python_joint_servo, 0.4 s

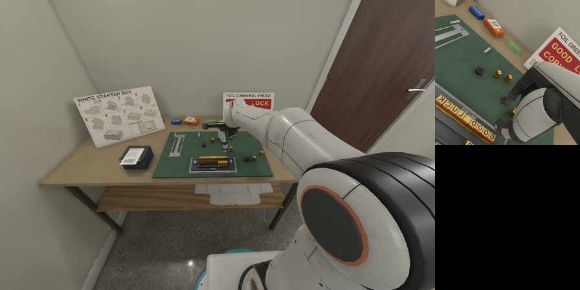R joints -9 -2 112 -16 40 -2, 607 95 94, -1 -2 -100, 100 8 -1, 18, tips 21 39 177, 22 94 178, 9 62 103, -14 57 91, -30 55 84. Torso joints 313. Base. Head -3 40. Camera 26 153 590, 77 -3 -64, -4 -100 0
arm.servo_j([-0.157, -0.042, 1.956, -0.282, 0.696, -0.040])
arm.gripper.move(0.018)
arm.move_thumb(0.021, 0.039, 0.177)
arm.move_index(0.022, 0.094, 0.178)
arm.move_middle(0.009, 0.062, 0.103)
arm.move_ring(-0.014, 0.057, 0.091)
arm.move_little(-0.030, 0.055, 0.084)
torso.move(0.313)
base.move(0.000, 0.000, 0.000)
head.move(-0.044, 0.697)

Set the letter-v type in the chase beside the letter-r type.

arm.servo_j([-0.067, 0.156, 1.756, -0.088, 0.734, -0.361])
arm.move_thumb(0.022, 0.039, 0.177)
arm.move_index(0.021, 0.093, 0.178)
arm.move_middle(0.009, 0.063, 0.104)
arm.move_ring(-0.014, 0.058, 0.093)
arm.move_little(-0.030, 0.056, 0.084)
